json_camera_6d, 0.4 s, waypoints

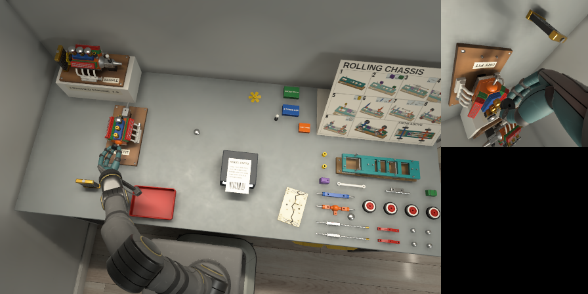R -344 10 1081, 18 -84 52, -86 12 50, 20, tips 13 21 105, 18 53 105, 4 53 105. Base. Camera 1153, 0 -31 -95
{"arm": {"position": [-0.344, 0.010, 1.081], "rotation": [0.480, 0.533, 0.697, -0.859, 0.125, 0.497], "gripper": 0.020, "thumb": [0.013, 0.021, 0.105], "index": [0.018, 0.053, 0.105], "middle": [0.004, 0.053, 0.105]}, "base": [0.000, 0.000, 0.000]}

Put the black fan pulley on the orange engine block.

{"arm": {"position": [-0.358, 0.033, 1.131], "rotation": [0.689, 0.323, 0.649, -0.715, 0.156, 0.681], "gripper": 0.004, "thumb": [0.014, 0.030, 0.102], "index": [0.017, 0.046, 0.103], "middle": [0.004, 0.051, 0.104]}, "base": [0.000, 0.000, 0.000]}
